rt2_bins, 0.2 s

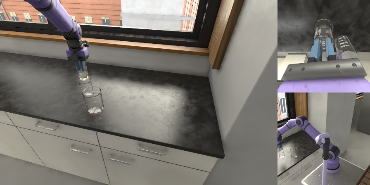R 948 80 181, 0 -1 -100, 20 -98 0, 14. Camera 298 -413 578, 77 20 -61, 25 -97 0

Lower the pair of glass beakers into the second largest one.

0 128 128 113 128 128 128 198
